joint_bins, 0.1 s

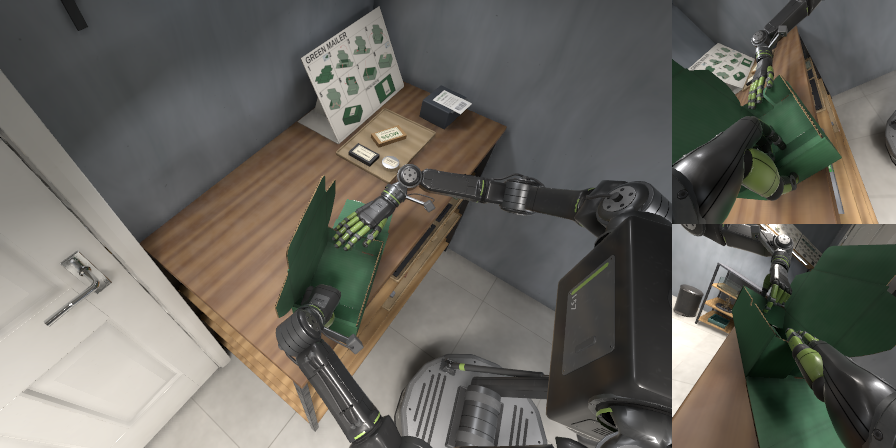R joints 29 36 -26 75 101 -60 -66, 528 -183 871, 12 44 -89, 44 78 45, 28, tips 52 105 74, 27 143 97, 4 153 102, -18 145 97, -40 122 87. L joints 47 17 -34 75 72 -84 -54, 527 62 917, 1 -8 -100, -7 99 -8, 23, tips 15 -21 124, 15 -75 125, 6 -44 70, -10 -40 63, -21 -40 57. Torso joints 466. Base. Camera 381 369 1770, 23 -53 -82, -92 -39 0

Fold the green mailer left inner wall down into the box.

128 128 128 128 128 128 128 82 128 128 128 128 128 128 128 128 128 128 128 128 128 128 128 133 126 121 127 120 123 134 10 128 128 128 128 128 128 128 128 128 128 128 128 128 128 128 128 128 128 128
